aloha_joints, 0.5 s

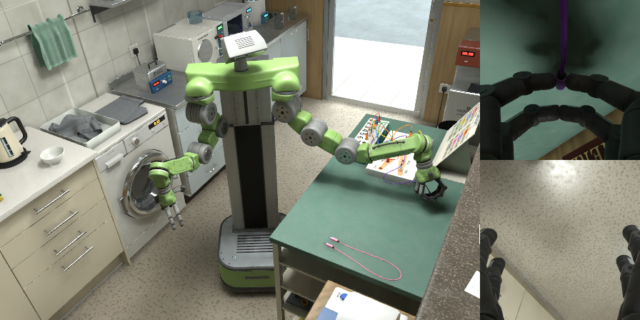R joints 26 -36 96 55 114 157 58, 395 -340 819, -2 3 -100, 87 48 0, 126, tips 18 -74 147, 18 74 147, -18 74 147, -18 -74 147. L joints 64 51 5 61 47 -116 -108, 405 792 864, 29 27 -92, -13 96 24, 7, tips 18 12 131, 18 -11 131, -18 -6 129, -18 6 129. Torso joints 580. Base. Camera 1819 141 2111, -81 -8 -57, -4 100 -9
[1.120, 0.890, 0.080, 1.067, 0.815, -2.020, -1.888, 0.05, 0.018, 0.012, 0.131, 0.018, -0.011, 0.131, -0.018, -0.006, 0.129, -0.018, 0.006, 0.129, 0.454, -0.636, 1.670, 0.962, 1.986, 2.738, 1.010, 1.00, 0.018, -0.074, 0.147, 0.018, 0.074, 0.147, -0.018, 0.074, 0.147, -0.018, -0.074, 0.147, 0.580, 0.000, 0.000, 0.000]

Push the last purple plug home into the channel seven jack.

[1.122, 0.901, 0.071, 1.050, 0.808, -2.004, -1.899, 0.00, 0.018, 0.007, 0.129, 0.018, -0.004, 0.127, -0.018, -0.001, 0.126, -0.018, 0.001, 0.126, 0.446, -0.641, 1.674, 0.963, 1.980, 2.742, 1.015, 1.00, 0.018, -0.074, 0.147, 0.018, 0.074, 0.147, -0.018, 0.074, 0.147, -0.018, -0.074, 0.147, 0.580, 0.059, -0.119, 0.182]
